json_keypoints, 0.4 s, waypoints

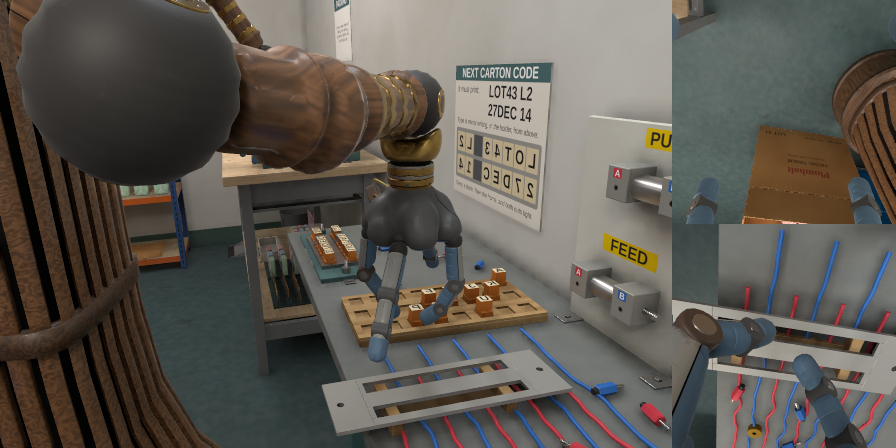R 505 -219 941, -1 1 -100, 92 -39 -1, 27, tips 0 -23 179, 146 0 157, 0 24 179, -146 0 157. L 211 744 1023, 0 0 -100, 93 -38 0, 195, tips 0 110 179, 110 0 179, 0 -110 179, -110 0 179. Base. Camera 413 -862 1271, -1 96 -30, 100 -1 -5
{"right": {"points": [506.4, -219.2, 1061.1, 483.2, -209.3, 941.4, 526.9, -227.9, 940.8], "thumb": [0.0, -23.1, 178.7], "index": [146.0, -0.2, 157.5], "middle": [0.2, 24.0, 178.9], "ring": [-145.9, 0.2, 157.4]}, "left": {"points": [211.2, 743.6, 1142.9, 310.7, 703.1, 1022.7, 111.2, 784.2, 1023.2], "thumb": [0.0, 109.7, 178.8], "index": [109.8, 0.0, 178.8], "middle": [0.0, -109.8, 178.8], "ring": [-109.8, 0.0, 178.8]}, "base": [0.0, 0.0, 0.000]}

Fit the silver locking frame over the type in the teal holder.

{"right": {"points": [545.3, -273.4, 1061.1, 525.1, -261.1, 941.1, 564.6, -286.9, 941.1], "thumb": [0.0, -22.5, 178.7], "index": [146.0, -0.2, 157.7], "middle": [0.2, 23.6, 178.7]}, "left": {"points": [211.7, 743.4, 1142.7, 311.2, 702.9, 1022.4, 111.6, 784.0, 1023.0]}, "base": [0.1, -0.2, 0.000]}
